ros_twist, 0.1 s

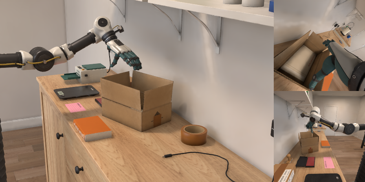R 711 -266 1078, 5 -9 -99, 44 -89 10, 96, tips 15 -36 107, 21 129 108, 4 129 109, -13 128 107, -30 122 88. Camera 85 -1834 1517, 38 87 -31, 92 -40 0

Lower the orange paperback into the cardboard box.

twist: {linear: {x: -0.022, y: -0.082, z: -0.014}, angular: {x: 0.29, y: -0.08, z: 0.55}}
gripper: {position: 0.096}
thumb: {thumb_x: 0.000, thumb_y: 0.000, thumb_z: 0.000}
index: {index_x: 0.000, index_y: 0.000, index_z: 0.000}
middle: {middle_x: 0.000, middle_y: 0.000, middle_z: 0.000}
ring: {ring_x: 0.000, ring_y: 0.000, ring_z: 0.000}
little: {little_x: 0.000, little_y: 0.000, little_z: 0.000}
